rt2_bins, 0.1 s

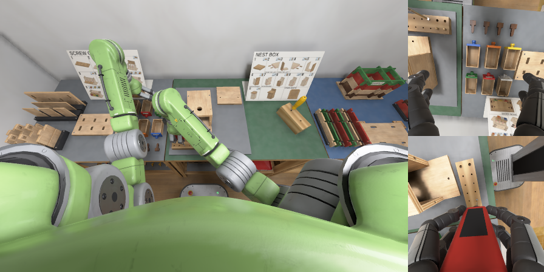R 378 116 182, 1 -1 -100, -99 17 -1, 33, tips 20 -25 146, 18 25 145, -18 27 146, -18 -23 145. L 521 311 243, 0 -1 -100, -6 100 -1, 126, tips 18 89 137, 18 -89 137, -18 -89 137, -18 89 136. Base. Head 0 65. Camera 94 2 784, 42 0 -91, 0 -100 0

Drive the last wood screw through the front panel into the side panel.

0 128 128 126 128 128 128 217 128 128 128 128 128 128 128 128 128 128 128 128 128 128 128 128 128 128 1 128 128 128 128 128 128 128 128 128 128 128 128 128 128 128 128 128
